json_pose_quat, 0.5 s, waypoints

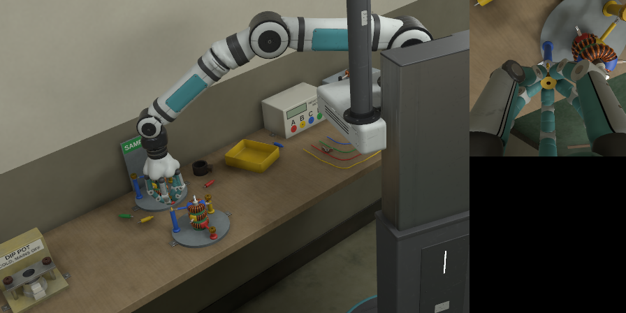R 241 679 139, 0 0 -100, -91 -41 0, 18, tips 0 -16 147, 16 -5 146, 11 14 146, -10 14 147, -15 -5 146. Base. Camera -1180 730 1078, 84 -16 -51, -27 -95 -14
{"arm": {"position": [0.241, 0.679, 0.139], "rotation": [0.000, 0.838, -0.545, -0.001], "gripper": 0.018, "thumb": [0.000, -0.016, 0.147], "index": [0.016, -0.005, 0.146], "middle": [0.011, 0.014, 0.146], "ring": [-0.010, 0.014, 0.147], "little": [-0.015, -0.005, 0.146]}, "base": [0.000, 0.000, 0.000]}

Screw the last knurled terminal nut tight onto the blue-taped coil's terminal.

{"arm": {"position": [0.242, 0.680, 0.126], "gripper": 0.003, "thumb": [0.000, -0.010, 0.144], "index": [0.009, -0.003, 0.142], "middle": [0.006, 0.009, 0.143], "ring": [-0.005, 0.007, 0.143], "little": [-0.009, -0.003, 0.143]}}
